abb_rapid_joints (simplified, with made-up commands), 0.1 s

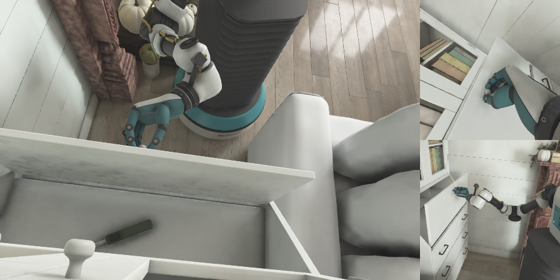R joints 30 36 111 144 74 -37, 608 -469 1021, 95 -32 5, -32 -95 -3, 12, tips 15 32 125, 21 62 126, 4 56 125, -13 52 121, -28 57 109. Torso joints 230. Camera 797 -451 1535, -33 21 -92, 21 97 15
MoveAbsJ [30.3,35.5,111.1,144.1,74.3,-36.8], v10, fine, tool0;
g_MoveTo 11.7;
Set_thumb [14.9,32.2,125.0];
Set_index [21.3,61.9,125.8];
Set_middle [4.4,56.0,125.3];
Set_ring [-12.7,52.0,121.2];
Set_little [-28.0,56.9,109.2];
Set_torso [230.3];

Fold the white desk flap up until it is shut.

MoveAbsJ [35.3,34.5,106.2,147.6,74.3,-42.8], v200, fine, tool0;
g_MoveTo 4.0;
Set_thumb [14.8,33.2,124.0];
Set_index [21.3,54.9,124.8];
Set_middle [4.4,51.0,125.3];
Set_ring [-12.7,51.2,121.1];
Set_little [-27.1,53.4,109.2];
